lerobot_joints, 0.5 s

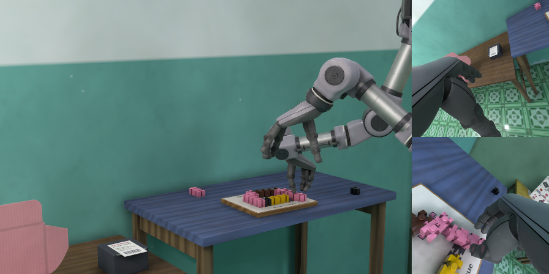R joints 14 0 64 -27 -104 134, 394 -361 60, 0 0 -100, -69 -72 0, 28, tips 14 24 124, 22 67 126, 5 67 126, -12 43 57, -28 40 51. L joints -7 23 140 26 -91 2, 393 287 310, 2 2 -100, -95 32 -1, 96, tips 15 12 123, 26 -105 124, 5 -106 125, -16 -106 122, -40 -102 103. Torso joints 728. Base. Camera 348 1734 611, 17 -97 -18, -98 -17 -1
{"right_j1.pos": 14.0, "right_j2.pos": -0.5, "right_j3.pos": 63.8, "right_j4.pos": -27.1, "right_j5.pos": -103.7, "right_j6.pos": 133.7, "right_grip.pos": 29, "right_thumb_x.pos": 14.1, "right_thumb_y.pos": 24.2, "right_thumb_z.pos": 124.0, "right_index_x.pos": 22.3, "right_index_y.pos": 67.4, "right_index_z.pos": 125.9, "right_middle_x.pos": 5.0, "right_middle_y.pos": 67.5, "right_middle_z.pos": 125.6, "right_ring_x.pos": -11.7, "right_ring_y.pos": 42.6, "right_ring_z.pos": 56.7, "right_little_x.pos": -27.7, "right_little_y.pos": 39.8, "right_little_z.pos": 51.3, "left_j1.pos": -7.5, "left_j2.pos": 23.0, "left_j3.pos": 140.3, "left_j4.pos": 26.1, "left_j5.pos": -90.8, "left_j6.pos": 2.3, "left_grip.pos": 100, "left_thumb_x.pos": 15.0, "left_thumb_y.pos": 12.0, "left_thumb_z.pos": 123.1, "left_index_x.pos": 25.9, "left_index_y.pos": -105.4, "left_index_z.pos": 124.4, "left_middle_x.pos": 5.0, "left_middle_y.pos": -106.2, "left_middle_z.pos": 125.3, "left_ring_x.pos": -16.1, "left_ring_y.pos": -106.3, "left_ring_z.pos": 121.7, "left_little_x.pos": -39.7, "left_little_y.pos": -102.0, "left_little_z.pos": 103.2, "t1.pos": 728.3, "forward.pos": 0.0, "left.pos": 0.0, "turn_left.pos": 0.0}

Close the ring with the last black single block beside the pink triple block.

{"right_j1.pos": 13.3, "right_j2.pos": -0.4, "right_j3.pos": 68.7, "right_j4.pos": -27.6, "right_j5.pos": -107.5, "right_j6.pos": 131.7, "right_grip.pos": 37, "right_thumb_x.pos": 15.3, "right_thumb_y.pos": 22.0, "right_thumb_z.pos": 124.0, "right_index_x.pos": 23.0, "right_index_y.pos": 72.4, "right_index_z.pos": 125.2, "right_middle_x.pos": 5.0, "right_middle_y.pos": 71.5, "right_middle_z.pos": 124.9, "right_ring_x.pos": -11.6, "right_ring_y.pos": 40.7, "right_ring_z.pos": 65.5, "right_little_x.pos": -27.3, "right_little_y.pos": 37.7, "right_little_z.pos": 59.7, "left_j1.pos": -7.5, "left_j2.pos": 23.0, "left_j3.pos": 140.3, "left_j4.pos": 26.0, "left_j5.pos": -90.8, "left_j6.pos": 2.3, "left_grip.pos": 100, "left_thumb_x.pos": 15.0, "left_thumb_y.pos": 12.0, "left_thumb_z.pos": 123.1, "left_index_x.pos": 25.9, "left_index_y.pos": -105.4, "left_index_z.pos": 124.4, "left_middle_x.pos": 5.0, "left_middle_y.pos": -106.2, "left_middle_z.pos": 125.3, "left_ring_x.pos": -16.1, "left_ring_y.pos": -106.3, "left_ring_z.pos": 121.7, "left_little_x.pos": -39.7, "left_little_y.pos": -102.0, "left_little_z.pos": 103.2, "t1.pos": 728.3, "forward.pos": -0.1, "left.pos": -0.2, "turn_left.pos": 0.0}
